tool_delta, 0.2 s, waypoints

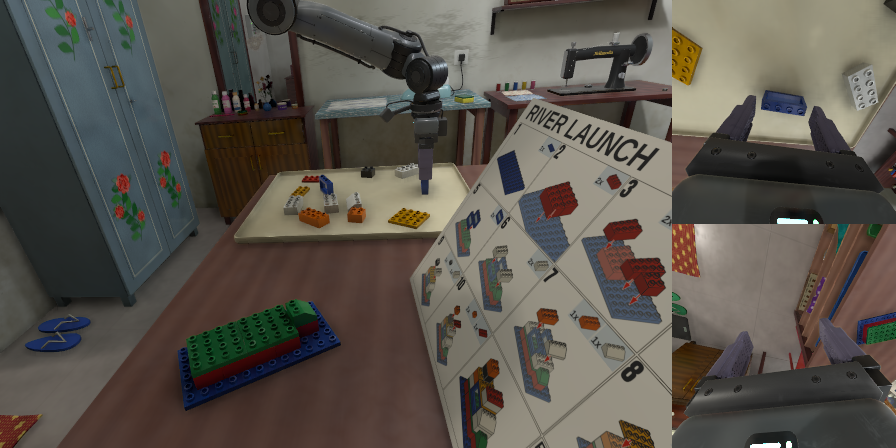R -483 139 383, 0 100 0, 94 0 35, 94. L 186 292 842, 0 100 0, 17 0 99, 75. Base. Camera 351, -4 45 89, 100 9 0

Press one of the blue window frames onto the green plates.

R500500500 L499501518500500500500 B500500500
